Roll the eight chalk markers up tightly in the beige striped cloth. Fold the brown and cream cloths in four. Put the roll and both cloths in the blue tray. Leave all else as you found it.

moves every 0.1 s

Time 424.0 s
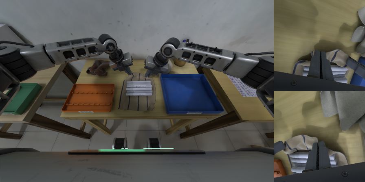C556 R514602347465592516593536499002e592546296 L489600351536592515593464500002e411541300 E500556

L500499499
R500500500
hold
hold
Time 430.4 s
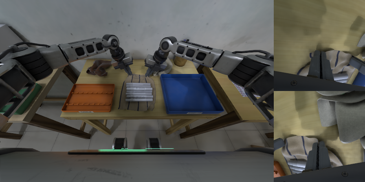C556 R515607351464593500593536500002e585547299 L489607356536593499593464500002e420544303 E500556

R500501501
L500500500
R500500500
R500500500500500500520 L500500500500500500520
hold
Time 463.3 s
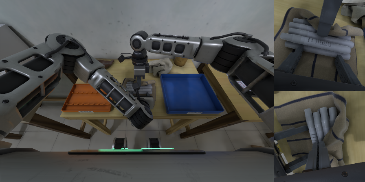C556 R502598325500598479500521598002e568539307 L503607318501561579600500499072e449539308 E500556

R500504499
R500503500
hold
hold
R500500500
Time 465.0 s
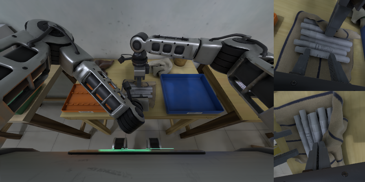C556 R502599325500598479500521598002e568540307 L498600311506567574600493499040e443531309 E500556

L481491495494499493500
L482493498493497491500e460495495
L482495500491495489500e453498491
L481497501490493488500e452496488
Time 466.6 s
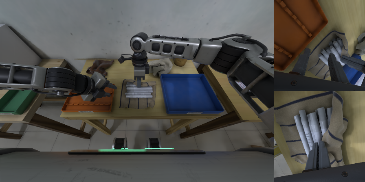C556 R502599325500598479500521598002e568540307 L469594314543582537564443552040e380523274 E500556

L500500507486489494500
L500500509485488495500
L500501509485488495500
L500502510485488495500
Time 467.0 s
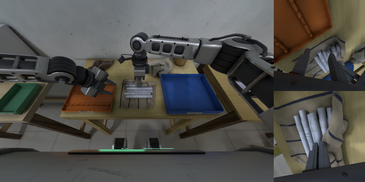C556 R502599325500598479500521598002e568540307 L469594317544586527548452573040e382522276 E500556

L500502512485488496500e507495510
L500502513485488496500e507496510
L501502514485488496500e507499510
L500503514485487495500e507502509
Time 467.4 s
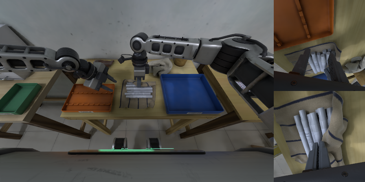C556 R502600325500598479500521598002e568540307 L469595323546587515531468590040e385521281 E500556

L500503515486488495500
L500504516486488496500
L500504517485488496500
L500504517485488495500
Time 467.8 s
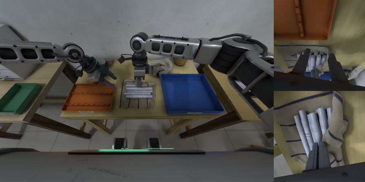C556 R502599325500598479500521598002e568539307 L469596329549587507514485598040e388523285 E500556

L500504516486488495500
L500503510491493497500
L500501504
hold
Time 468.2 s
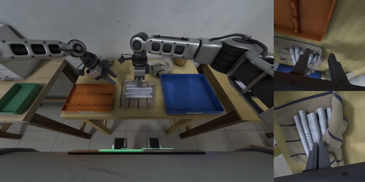C556 R502599325500598479500521598002e568539307 L469597334554584499501501600040e391526288 E500556

L500500500
R500499500 L500500499500499501490
R500496502 L500498496
R500492504499500500500 L501496492501500502500
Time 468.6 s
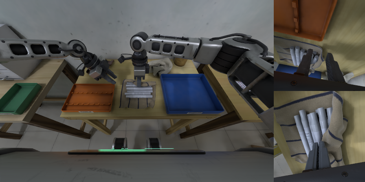C556 R502599326500598479500521598002e568539307 L469597333553585499500501600030e391525287 E500556

R500491505498500500500 L502495489501500502500
R500492505497500500500 L503495488500500503500
R500493506497500500500 L504496486
R500493506498500500500 L506497486500500502500
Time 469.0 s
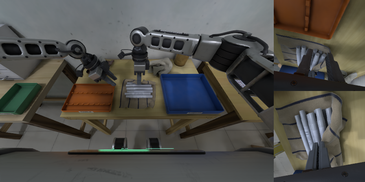C556 R502596328500597475501525597002e566538308 L470595329550587500500500600030e390523286 E500556

R500495506498500500500 L506498485500500503500
R500497507498500500500 L507498485500500503500
R500498508498500500500 L510499483499500506500
R500498508498500500500 L513500480499500510500
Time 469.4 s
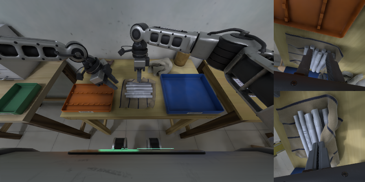C556 R502594331500596472500528596002e564537308 L474594321545589500500500600030e391519287 E500556

R500499509497500500500 L517500477500501512500
R500500509 L519500476501500511500
R500500507499500500500 L515501482500500508500
R500499504499500500500 L510501489500500505500e516490510
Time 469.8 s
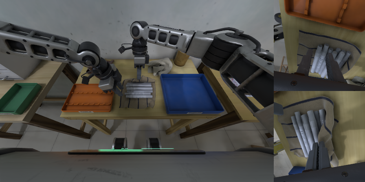C556 R502593334500595469500531595002e560537308 L480594313532595500500500600030e400514294 E500556

R500499503 L508500493500500504500
R500500503 L509500492500500504500
R500500503499500500500 L516501484497503502500e534467510
R500500503 L513501487498503503500e563429504
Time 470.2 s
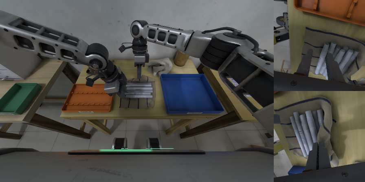C556 R502593336500595468501532595002e559537309 L486595307526596498502502600030e409506298 E500556

R501500504499500500500 L507499497501499507500e573428496
R501500505498500500500 L509499498502497510500e569452493
R499500506 L515501493501498509500e560473494
R500501506 L517503493500500507500e548487495
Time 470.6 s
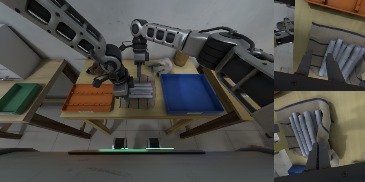C556 R502593337500594466500534594002e556537309 L489595306516599500500500600030e439484296 E500556

R500501505 L516505495500500505500e538496497
R500502505 L516508496500500504500e534500498
R500502504 L515509497500500504500e533503498
R500503503 L514511497500500505500e531506498
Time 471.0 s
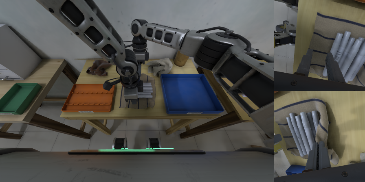C556 R503594340500594466500534594002e554537309 L497598303507600500500500600030e455483295 E500556

R499503503 L513513498500500505500e529508498
R500504502 L513514498500500504500e527510499
R500503501 L509510499500500503500e519508499
L504504500
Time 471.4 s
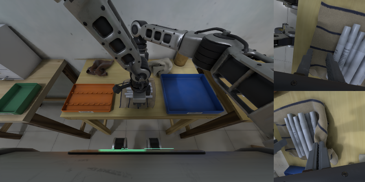C556 R502595341500594466500534594002e553537309 L502603303501600500500500600030e465486294 E500556

hold
hold
hold
L500500500
hold
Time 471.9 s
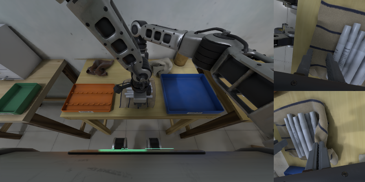C556 R502595341500594466500534594002e553537309 L502603303500600500500500600030e466486294 E500556

hold
L500500499500505500500
L500499497501513501500
L500498496501517501500
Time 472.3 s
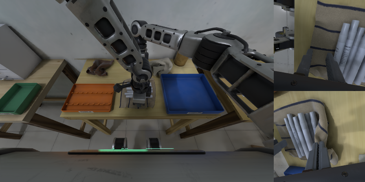C556 R502595341500594466500534594002e553537309 L502603302500600501512499599030e466486294 E500556

L500498496501518501500
L500498497501518500500
L500498497502519500500
L500498497502519501500
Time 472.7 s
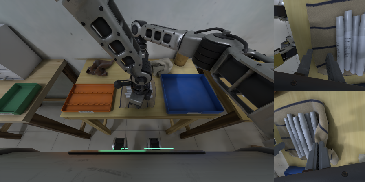C556 R502595341500594466500534594002e553537309 L502602301500600502535498594030e465485294 E500556

L500498497501518501500
L500499497501518501500e493503505
L500499498501518500500e489504507
L500499498501518500500e487507508
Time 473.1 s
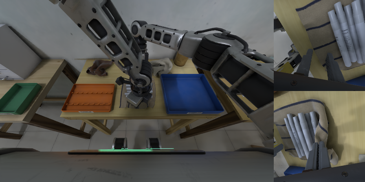C556 R502595341500594466500534594002e553537309 L502601300500600505562496578030e463486295 E500556

L500499498501518501500e486509509
L500500499501518501500
L500500499501518501500e491506506
L500500499501518501500e488509508
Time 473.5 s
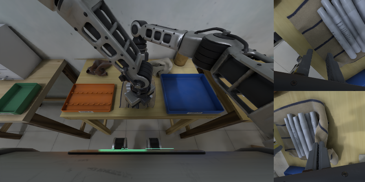C556 R502595341500594466500534594002e553537309 L502601299500600506579497561030e458489298 E500556

L500500500501518501500
L500500501500518501500
L500500500500518501500
L500500500500518501500
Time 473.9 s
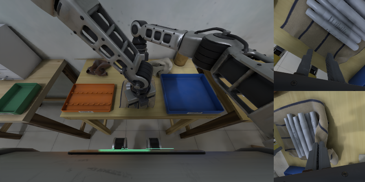C556 R502595341500594466500534594002e553537309 L502601299500600507593498538030e455492300 E500556

L500500500500518501500
L500500500500518501500
L500500500500518501500
L500500500500519501500
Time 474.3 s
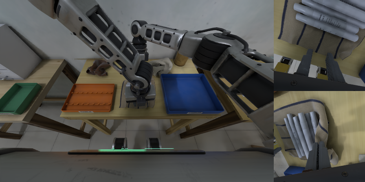C556 R502595341500594466500534594002e553537309 L502601299500600507600499508030e454493301 E500556

L500500500500519501500
L500500500500518502500
L500500500500518502500
L500500500500518501500
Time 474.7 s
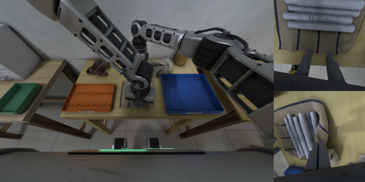C556 R502595341500594466500534594002e553537309 L502601299500600507598502480030e453494302 E500556

L500500500500518501500
L500500500500513501500
L500500500
L500500500500501500500
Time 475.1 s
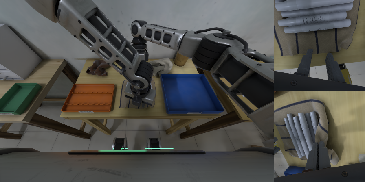C556 R502595341500594466500534594002e553537309 L502601299500600507594503466030e452495302 E500556

hold
hold
L500500500500501500500
L500501501500507500500
L500502502499514500500
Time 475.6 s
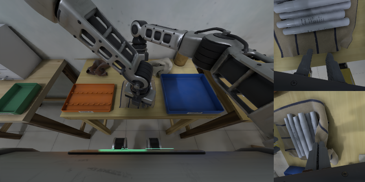C556 R502595341500594466500534594002e553537309 L502601299500600506591503459030e452495303 E500556

L500503502499518501500
L500503502499518501500
L500502502499518501500
L500502502499518500500
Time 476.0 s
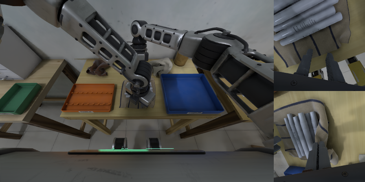C556 R502595341500594466500534594002e553537309 L502602300500600505577503436030e450498304 E500556

L500502502499518500500
L500503502499518501500
L500503502499518501500
L500503502499518500500e500502501
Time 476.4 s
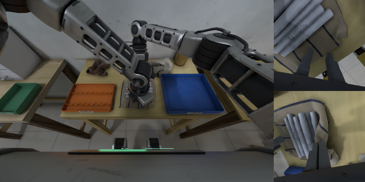C556 R502595341500594466500534594002e553537309 L502604301501600503556502418030e448500305 E500556

L500502502500518500500
L500502502500518501500
L500503502499518501500
L500503502499518501500
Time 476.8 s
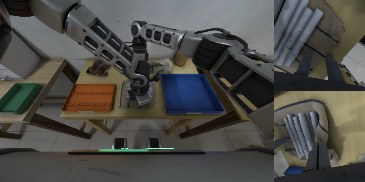C556 R502595341500594466500534594002e553537309 L502605302500600502532502405030e448502305 E500556

L500502502499518500500
L500502502499518500500
L500503502499518501500
L500503502499517501500
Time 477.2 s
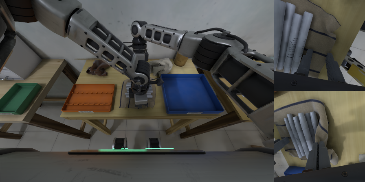C556 R502595341500594466500534594002e553537309 L502606303500600500506500400030e447504306 E500556

L500501502500511500500
L500500501
L500500500500500500500
hold
hold
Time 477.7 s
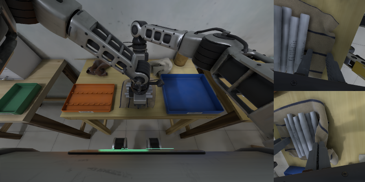C556 R502595341500594466500534594002e553537309 L502606303500600500500500400030e447505307 E500556

L500502499
L500504499
L500505500
L500505500
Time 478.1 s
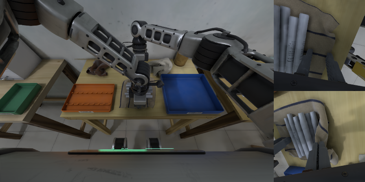C556 R502595341500594466500534594002e553537309 L502608303500600500500500400030e447506307 E500556

L500505499
L500505499
L500503500
hold
hold
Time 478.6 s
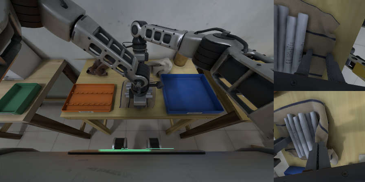C556 R502595341500594466500534594002e553537309 L502609303500600500500500400030e448507307 E500556

L500502500500500500497
L500502501
L500502501500500500497
hold
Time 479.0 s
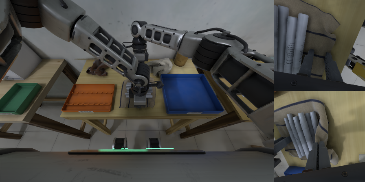C556 R502595341500594466500534594002e553537309 L502609303500600500500500400025e448507307 E500556

L500502501500500500497
hold
L500502500500500500497
hold
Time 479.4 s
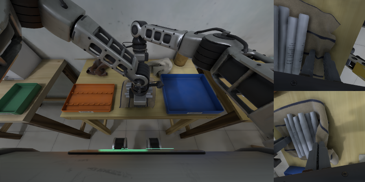C556 R502595341500594466500534594002e553537309 L502609303500600500500500400020e447507307 E500556

L500502500500500500497
hold
L500502500500500500497
hold
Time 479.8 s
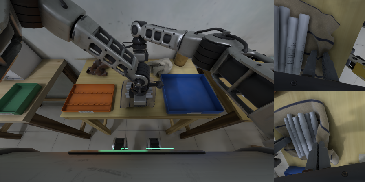C556 R502595341500594466500534594002e553537309 L502609303500600500499500400014e447507307 E500556

L500502500500500500497
hold
L499502500500500500497
hold
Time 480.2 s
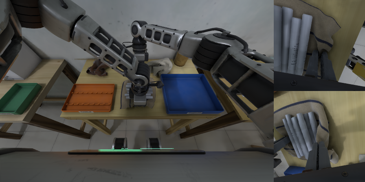C556 R502595341500594466500534594002e553537309 L502609303500600500499500400008e447507307 E500556

L499502500500500500497
hold
hold
hold
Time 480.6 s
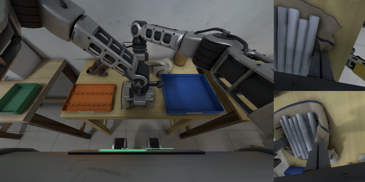C556 R502595341500594466500534594002e553537309 L502609303500600500499500400002e447507307 E500556

hold
L500502500500500501496
hold
hold
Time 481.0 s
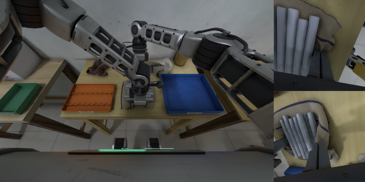C556 R502595341500594466500534594002e553537309 L502609303499600500499500400002e448507307 E500556

L499503501500499500508
hold
L499502502
L500502502500500500500
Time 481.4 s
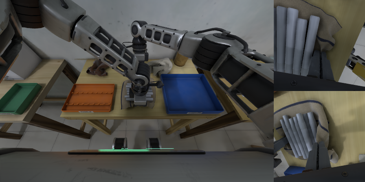C556 R502595341500594466500534594002e553537309 L502609303499600500500500400002e448507307 E500556

L500503502
hold
L500502502
hold
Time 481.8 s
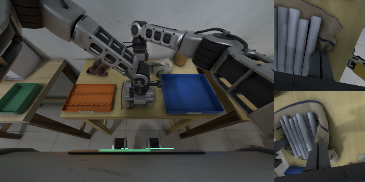C556 R502595341500594466500534594002e553537309 L502609304499600500500500400002e448507307 E500556

L499503502
hold
L499502502
hold
L500502502
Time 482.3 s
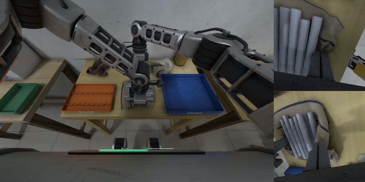C556 R502595341500594466500534594002e553537309 L502609305500600500500500400002e447508307 E500556

hold
L500502502
hold
hold
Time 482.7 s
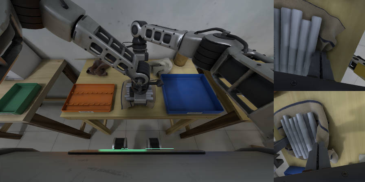C556 R502595341500594466500534594002e553537309 L502609305500600500500500400002e447508307 E500556

hold
L499500501502500500490
R500500501499500500500 L499498501505500500500
L500496500506500500500
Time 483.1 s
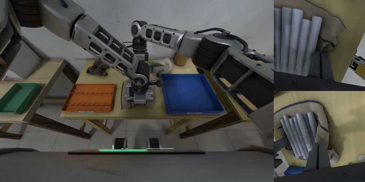C556 R502595341500594465501535594002e553537309 L502609305500600503500503400002e448506307 E500556

R500500500498500500500 L500494501506500500500
L500494501506500500500
R500500499499500500500 L500494501506500500500
R500500499499500500500 L500495501506500500500
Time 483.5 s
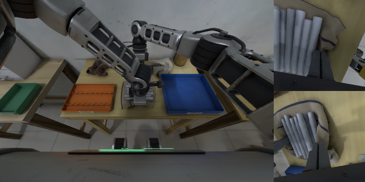C556 R502595341500593464501536593002e552538308 L502606305500599511500511401002e450502305 E500556

R500500500 L500495501506500500500e508488495
R499500500499500500500 L500495501505500500500e508489495
R500500500498500500500 L500495501505500500500e504493497
R500500500 L500495502505500500500e503495498
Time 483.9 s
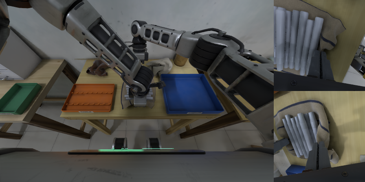C556 R502595341500592462501538592002e550538308 L502604306500598520500520402002e453498304 E500556

R500500499499500500500 L500495503505500500500e504494497
R500499499499500500500 L500495503505500500500
R500499499498500500500 L500495503505500500500
R500499499498500500500 L500495503504500500500
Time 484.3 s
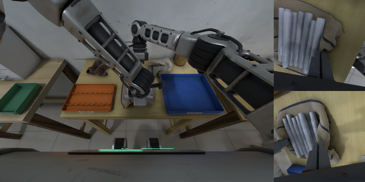C556 R502595340500592460501540592002e550538308 L502602307500596527500527404002e454496302 E500556

R500499498498500500500 L500495503504500500500
L500496503505500500500
R500499499499500500500 L500496503505500500500
R500500498498500500500 L500496503505500500500
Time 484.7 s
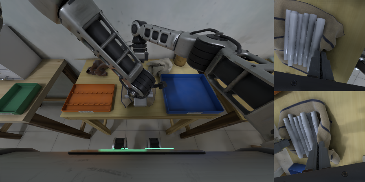C556 R502595340500591458501542591002e549538308 L502600308500594534500534406002e456494301 E500556

R500500498 L500496503505500500500
R500499498499500500500 L500496503504500500500
R500499499499500500500 L500496503503500500500
R500499499 L500496503503500500500
